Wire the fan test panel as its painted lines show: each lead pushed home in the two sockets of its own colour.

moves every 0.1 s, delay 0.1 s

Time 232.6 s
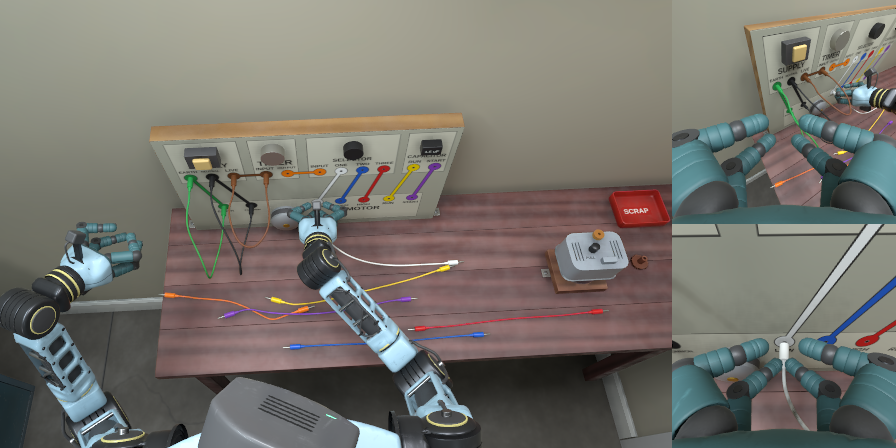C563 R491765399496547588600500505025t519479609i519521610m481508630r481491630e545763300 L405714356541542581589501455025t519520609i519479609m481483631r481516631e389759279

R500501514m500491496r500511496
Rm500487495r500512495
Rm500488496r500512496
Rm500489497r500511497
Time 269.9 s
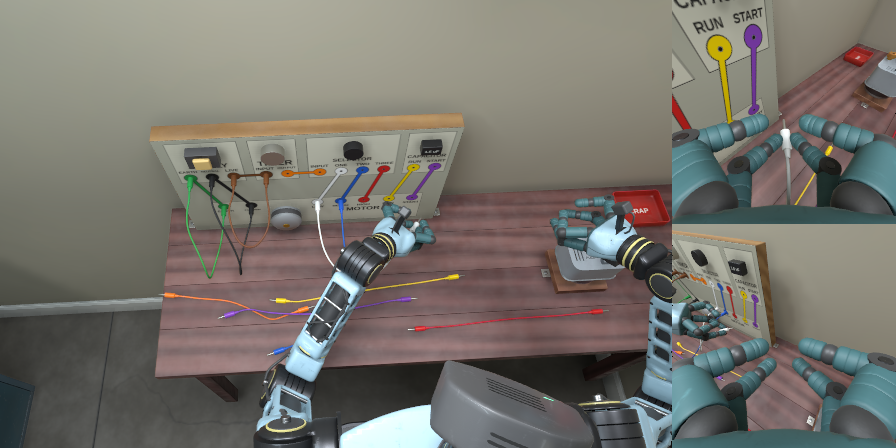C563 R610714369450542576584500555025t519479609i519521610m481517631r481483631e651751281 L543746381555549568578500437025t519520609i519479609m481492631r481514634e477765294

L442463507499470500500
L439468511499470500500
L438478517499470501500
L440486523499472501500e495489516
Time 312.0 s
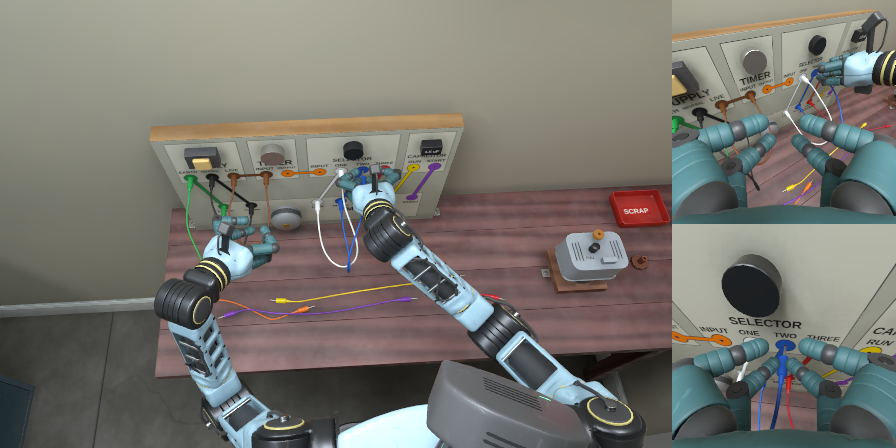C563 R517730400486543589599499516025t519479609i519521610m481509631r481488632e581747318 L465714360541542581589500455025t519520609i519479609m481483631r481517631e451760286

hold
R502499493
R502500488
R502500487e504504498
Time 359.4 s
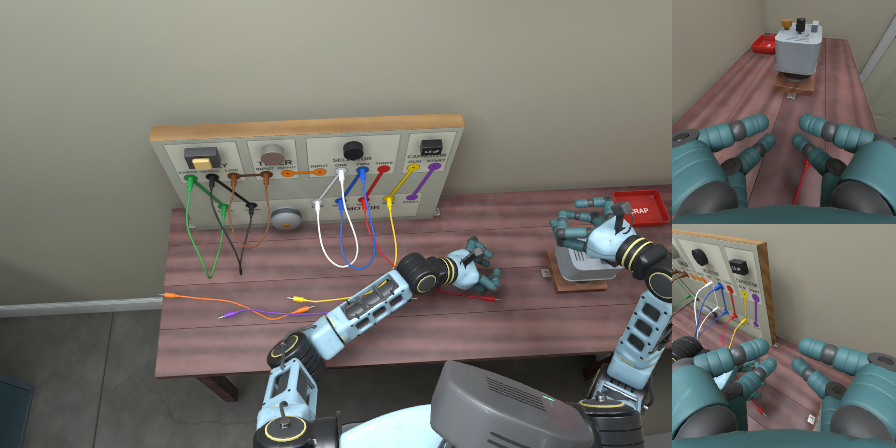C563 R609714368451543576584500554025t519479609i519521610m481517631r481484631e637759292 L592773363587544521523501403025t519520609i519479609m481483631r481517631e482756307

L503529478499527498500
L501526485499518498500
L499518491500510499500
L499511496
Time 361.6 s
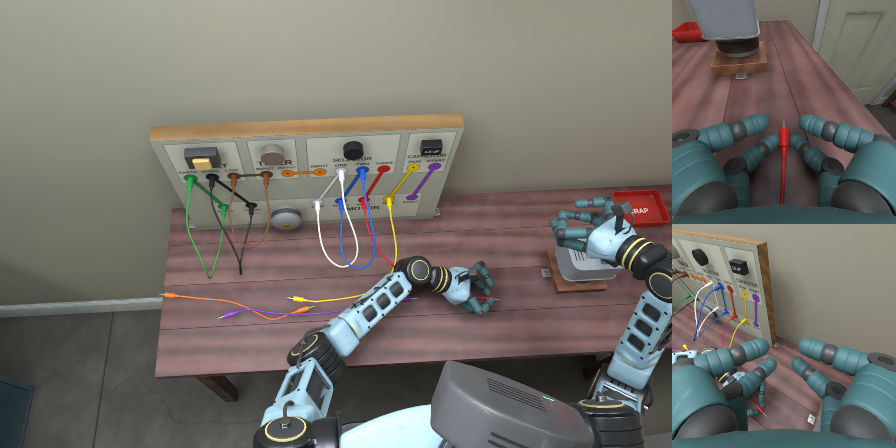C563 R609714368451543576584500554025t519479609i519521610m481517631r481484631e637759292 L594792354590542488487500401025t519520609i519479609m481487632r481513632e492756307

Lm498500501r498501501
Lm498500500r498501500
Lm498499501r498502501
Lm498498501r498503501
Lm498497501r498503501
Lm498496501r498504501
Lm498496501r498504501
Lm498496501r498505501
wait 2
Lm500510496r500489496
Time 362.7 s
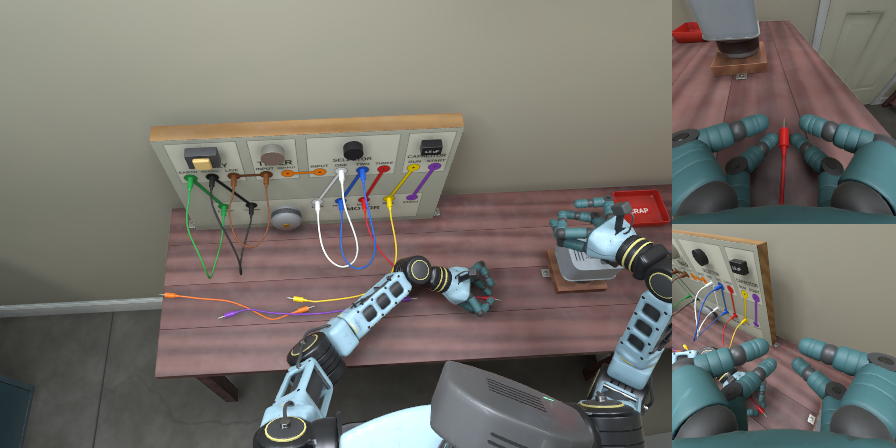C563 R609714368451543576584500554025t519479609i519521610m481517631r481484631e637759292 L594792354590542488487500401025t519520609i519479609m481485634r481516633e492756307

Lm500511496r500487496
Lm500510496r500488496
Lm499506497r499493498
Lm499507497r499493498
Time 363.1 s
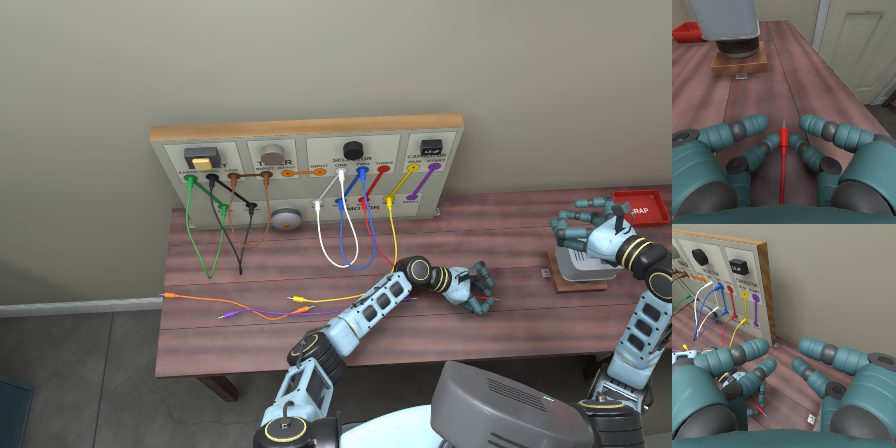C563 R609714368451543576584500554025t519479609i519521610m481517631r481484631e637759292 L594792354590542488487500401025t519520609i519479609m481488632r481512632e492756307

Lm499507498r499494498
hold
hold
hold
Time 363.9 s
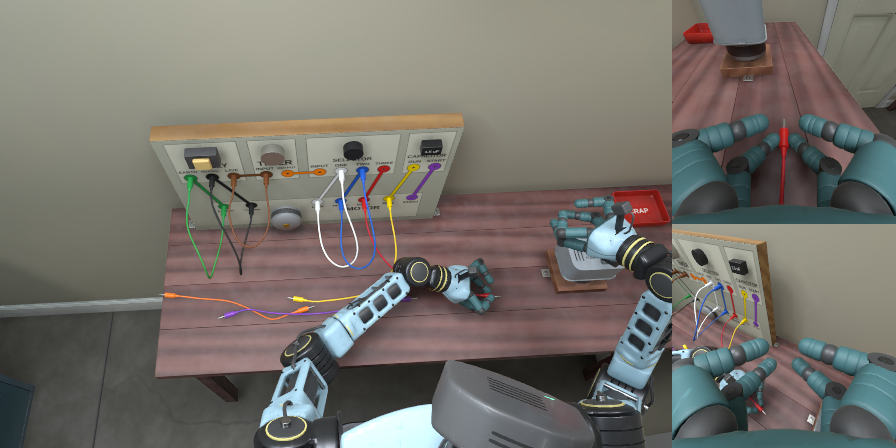C563 R610714368451543576584500555025t519479609i519521610m481517631r481484631e637759292 L593787355590543495494500400025t519520609i519479609m481488633r481512632e488756306

L472448505500468499500e453501492
L470445506500466499500e466507485
L468444509500466498500
L466443512500465499500
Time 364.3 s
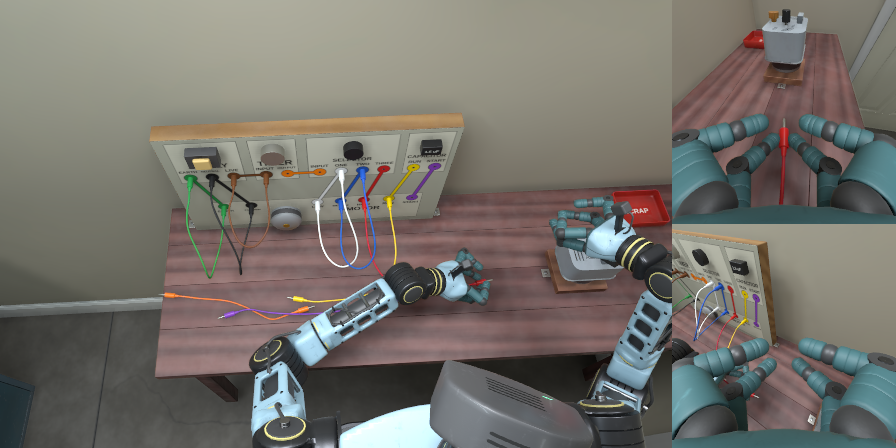C563 R609714368451543576584500555025t519479609i519521610m481517631r481484631e637759291 L584772358586544525528500404025t519520609i519479609m481488633r481512632e473757304

L464445516500465499500
L461446518500465499500
L460448520500466499500
L458450521500466500500
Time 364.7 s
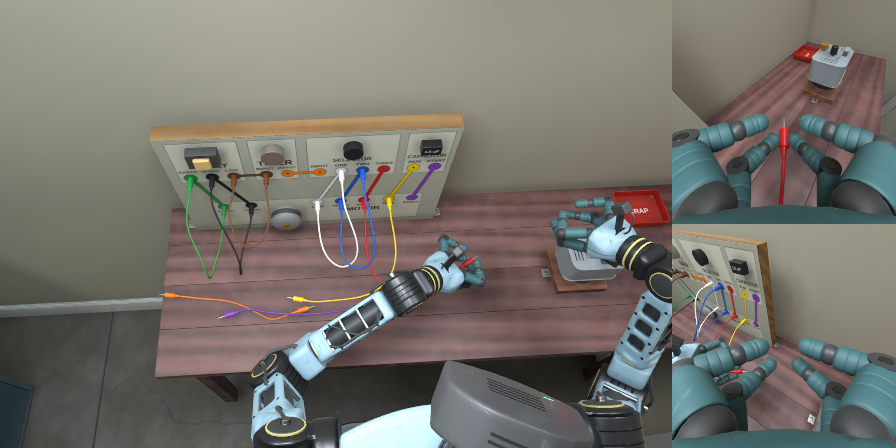C563 R609714368451543576584500555025t519479609i519521610m481517631r481484631e637759292 L573754363572544555561500420025t519520609i519479609m481488633r481512632e472761299

L457454522500467500500
L455457524499467500500e519494512
L453461526499467500500e518490515
L452465528499468500500e516488518
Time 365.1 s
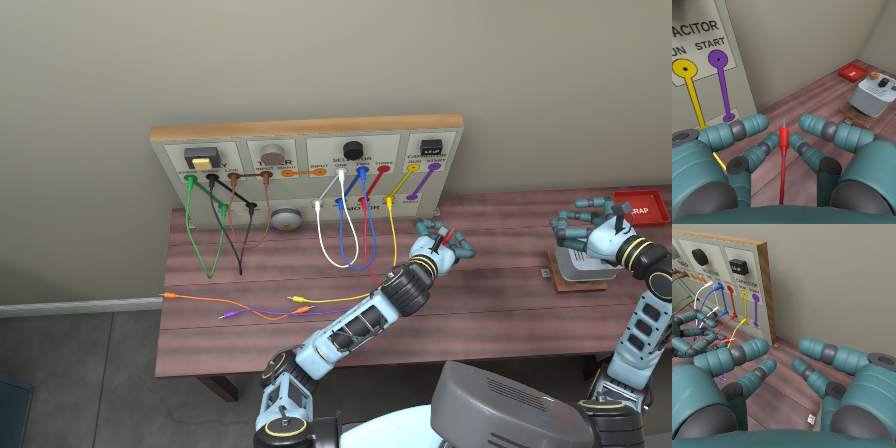C563 R609714368451543576584500554025t519479609i519521610m481517631r481484631e637759292 L557738373545544578587500450025t519520609i519479609m481488633r481512632e479761301

L450472531499469500500e514487517
L449479533499469501500e511487517
L449488537499471501500e507487516
L451495539499473501500e505488514
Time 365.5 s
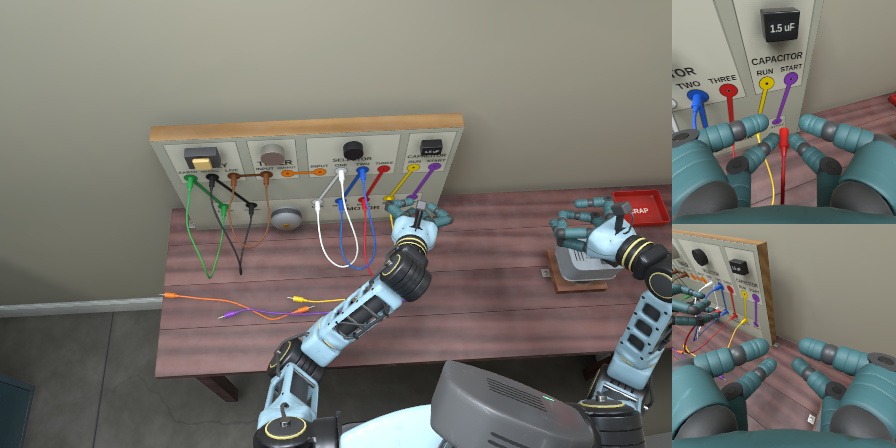C563 R609714368451543576584500554025t519479609i519521610m481517631r481484631e637759292 L543731382521544587597500477025t519520609i519479609m481488633r481512632e482758304

L459500537499479500500e503489512
L469502532499484500500e502490510
L480504523499490500500
L489503515
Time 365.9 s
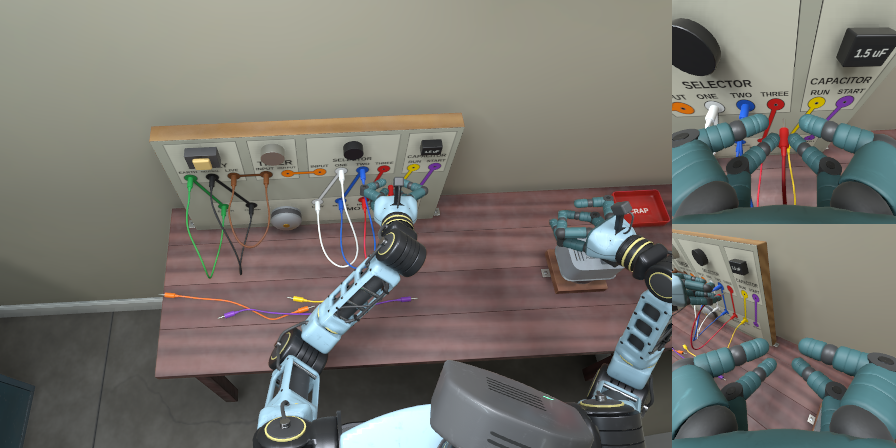C563 R609714368451543576584500554025t519479609i519521610m481517631r481484631e637759291 L529730395499545589600499501025t519520609i519479609m481488633r481512632e483754309

L494502508
L497501504
hold
hold
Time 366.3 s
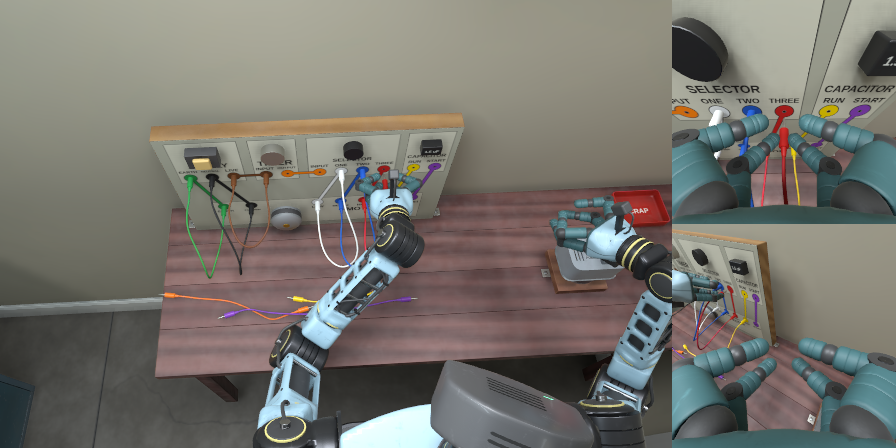C563 R609714368451543576584500554025t519479609i519521610m481517631r481484631e637759291 L528731397498545589600500503025t519520609i519479609m481488633r481512632e483753309

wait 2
L499500500500499500500
L500500502499498500500
L500500504498498500500
L500500506498498500500
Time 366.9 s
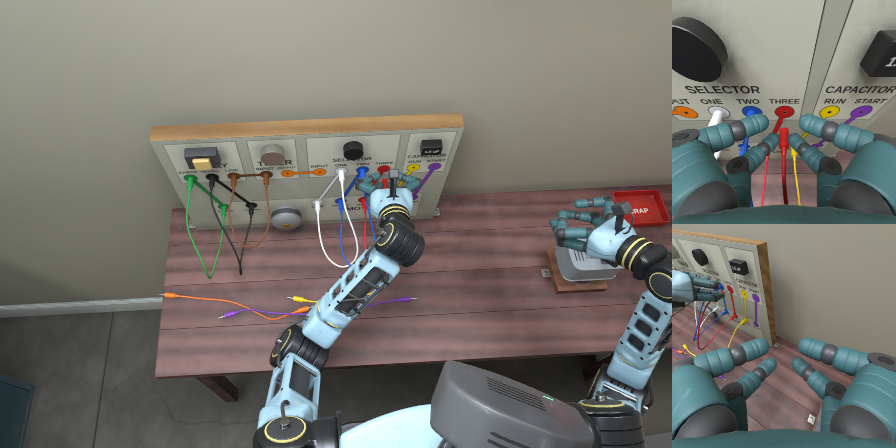C563 R609714368451543576584500554025t519479609i519521610m481517631r481484631e637759291 L528731398497545589600500504025t519520609i519479609m481488633r481512632e483753310

L499499506
L499500506499499500500
L499499505
L499499505
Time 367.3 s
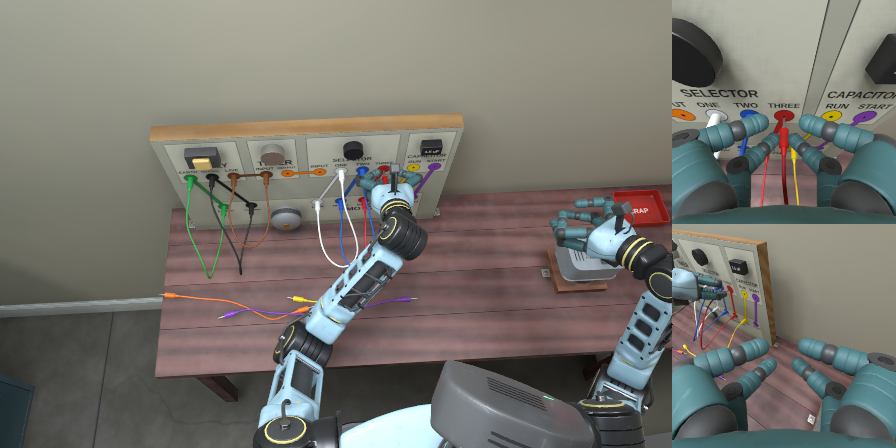C563 R609714368451543576584500554025t519479609i519521610m481517631r481484631e637759291 L528731400495547588600500506025t519520609i519479609m481488633r481512632e485752311

L499499505
L498499505
L498499506
L498500507
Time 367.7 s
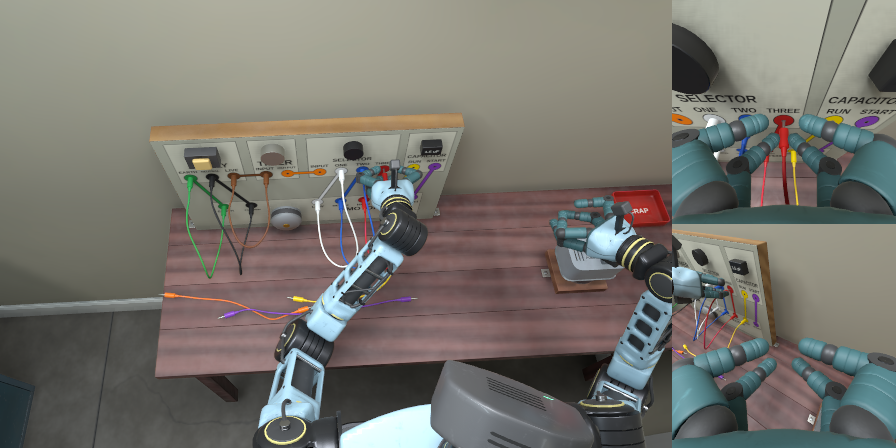C563 R609714368451543576584500554025t519479609i519521610m481517631r481484631e637759291 L528731402495548588600500506025t519520609i519479609m481488633r481512632e486751312

L498500508
hold
hold
hold
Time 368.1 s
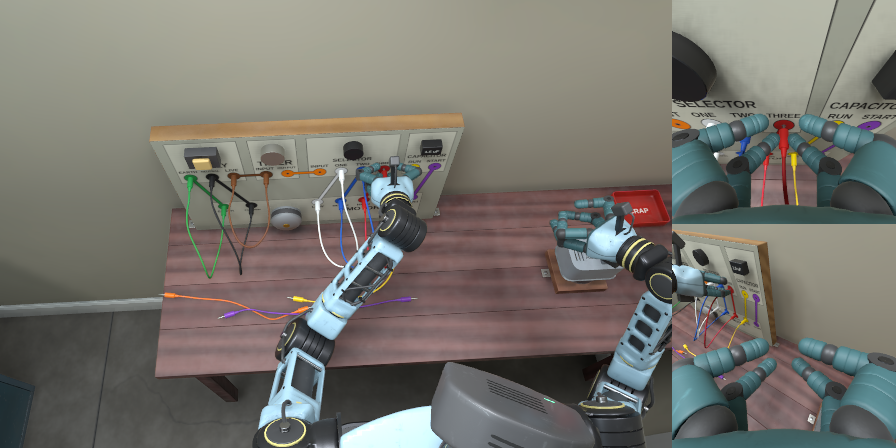C563 R609714368451543576584500554025t519479609i519521610m481517631r481484631e637759291 L528731403495548588600500506025t519520609i519479609m481488632r481512632e486750313

hold
Lm500494500r500504500
Lm500491500r500507500
Lm500492499r500508500
Lr500504500
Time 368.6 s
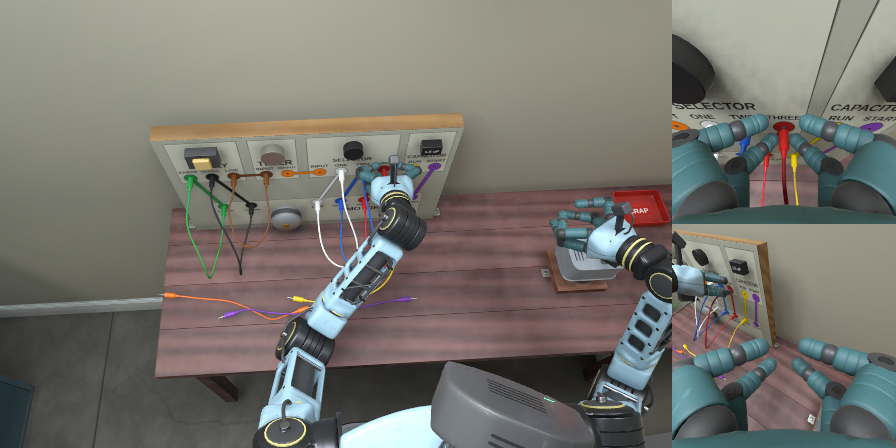C563 R609714368451543576584500554025t519479609i519521610m481517631r481484631e637759292 L528732405495548588600500506025t519520609i519479609m481483632r481516632e486750313

L499499498m500500499r500500499
Lm500502500r500498499
Lm500503500
hold
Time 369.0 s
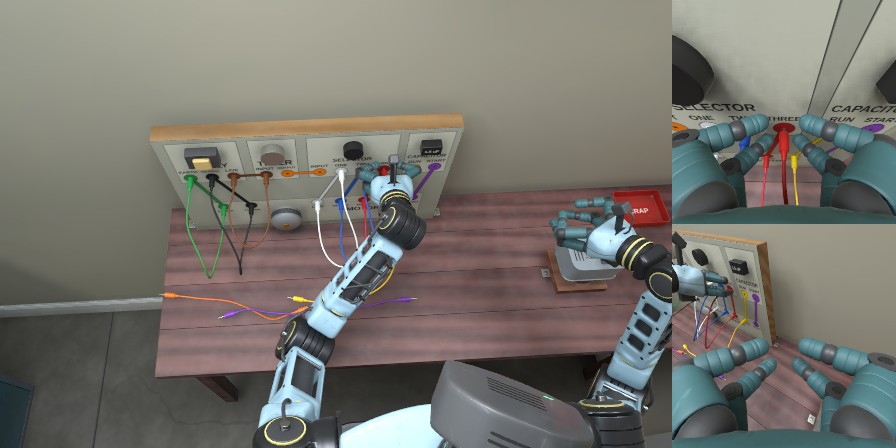C563 R609714368451543576584500554025t519479609i519521610m481517631r481484631e637759291 L528731404495547588600500506025t519520609i519479609m481482632r481518632e486750313

hold
hold
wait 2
L499500489
L500501481501501500500
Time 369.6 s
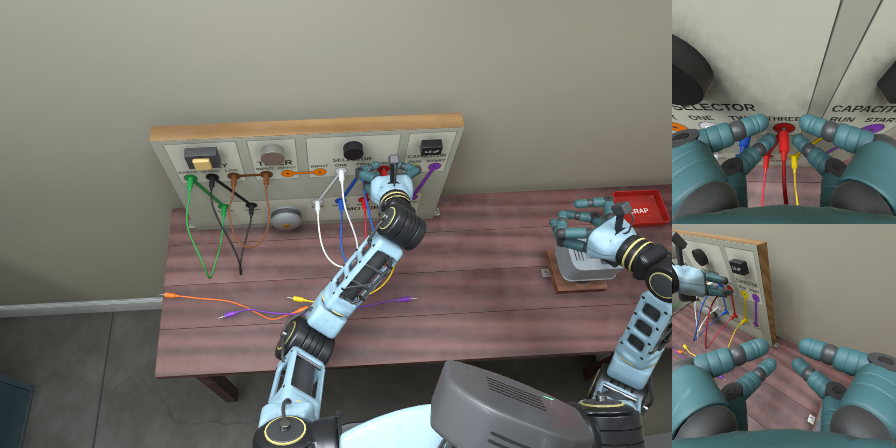C563 R609714368451543576584500554025t519479609i519521610m481517631r481484631e637759291 L528731405495547588600500506025t519520609i519479609m481483632r481517631e486750313

L500501482
hold
L499500495
hold
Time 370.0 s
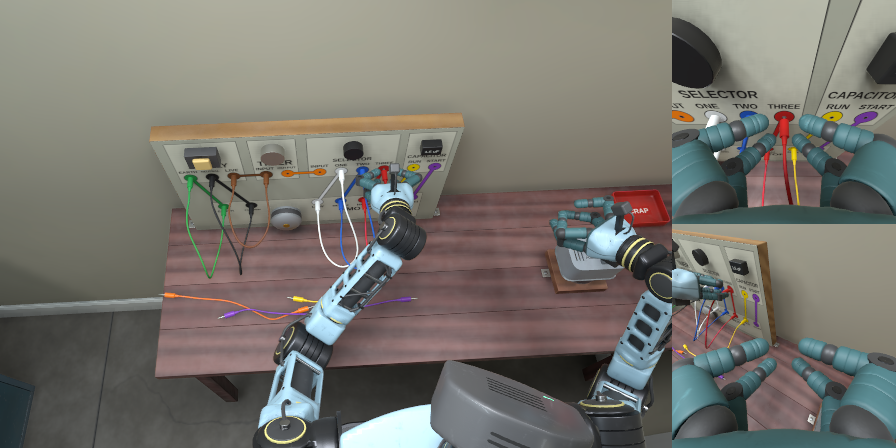C563 R609714368451543576584500554025t519479609i519521610m481517631r481484631e637759291 L528732400496547588600500505025t519520609i519479609m481483632r481517631e485752310

hold
hold
Lm500507500r500492500
Lm500512498r500489498
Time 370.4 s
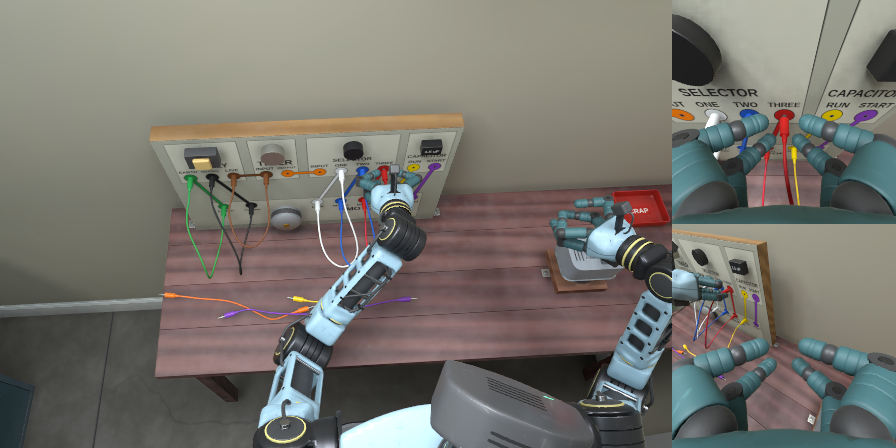C563 R609714368451543576584500554025t519479609i519521610m481517631r481484631e637759291 L528732400496547588600500505025t519520609i519479609m481484632r481516631e485752310

Lr500489497
Lm500507498r500493498
Lm500507497r500489496
Lm500511495r500486495
Lm500514493r500485493
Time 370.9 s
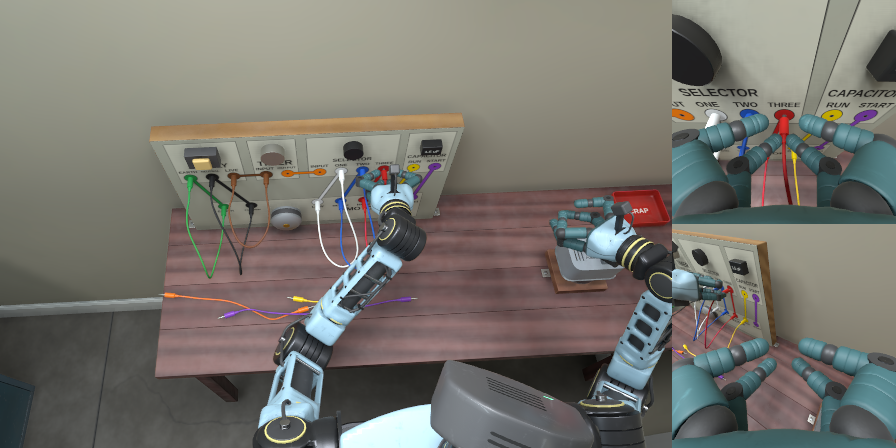C563 R609714368451543576584500554025t519479609i519521610m481517631r481484631e637759291 L528732400496547588600500505025t519520609i519479609m481491631r481509631e485752310

Lm500515492r500485492
hold
Lr500485492
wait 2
L499499504
L498499509
L498499514
L497500517e500492508
L497501517m500505499r500495499
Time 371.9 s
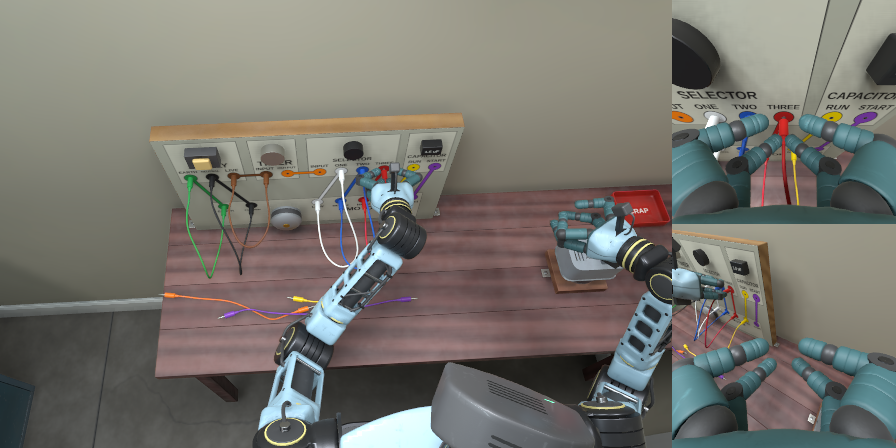C563 R609714367451542576584500554025t519479609i519521610m481517631r481484631e637759291 L528732401496547588600500505025t519520609i519479609m481491630r481508630e486752311

L497501517m500509498r500492498
Lm500509499r500491498
Lm500508500r500491499
Lm500507500
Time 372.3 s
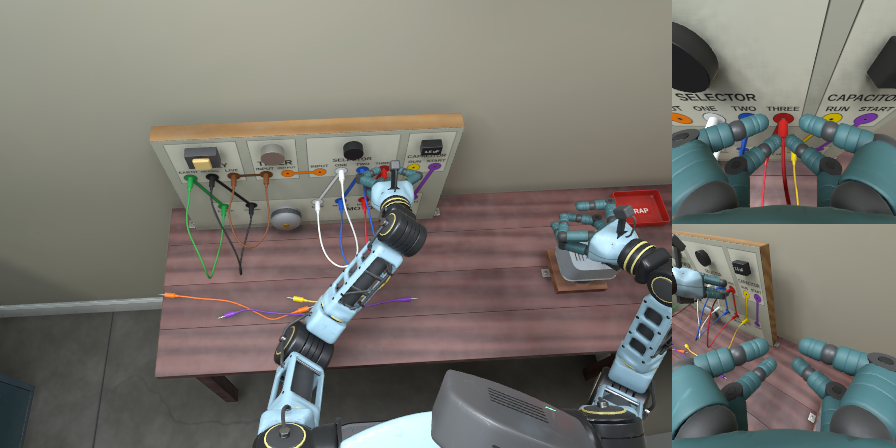C563 R609713366451542576584500554025t519479609i519521610m481517631r481484631e637759292 L528731401496548588600500505025t519520609i519479609m481491630r481508630e486751312

Lm500508500
L497502512
L497501507
L497501504
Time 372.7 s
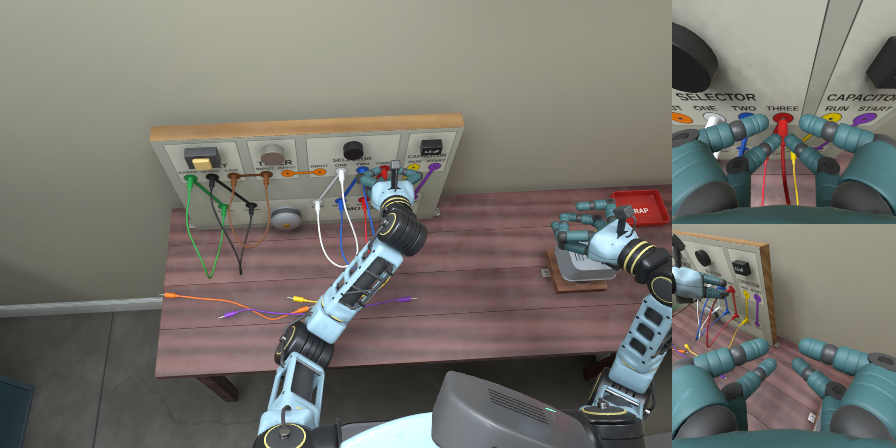C563 R609713366451542576584500554025t519479609i519521610m481517631r481484631e637759292 L529731401496549587600500505025t519520609i519479609m481490631r481508631e486750312

L498501501
L498501501
Lm500505496r500495496
hold
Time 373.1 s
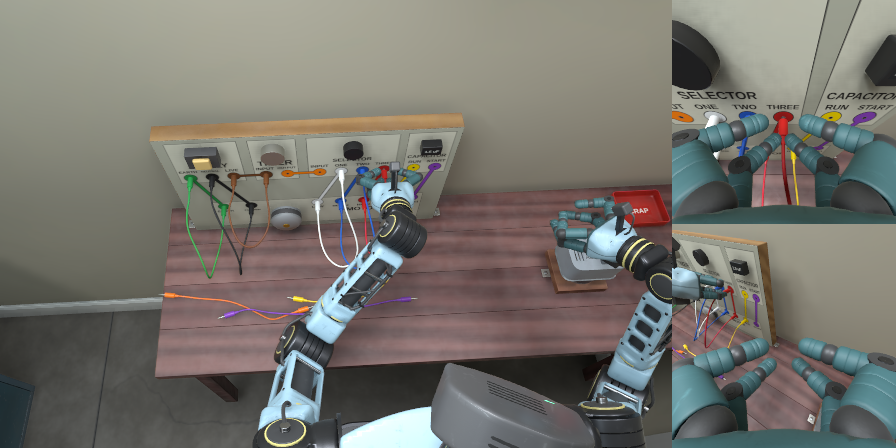C563 R609714368451542576584500554025t519479609i519521610m481517631r481484631e637759292 L529731400496548588600500505025t519520609i519479609m481490633r481508632e485751312

Lm500506496
Lm500511495r500491495
Lm500515493r500487494
Lr500486493
L498500506
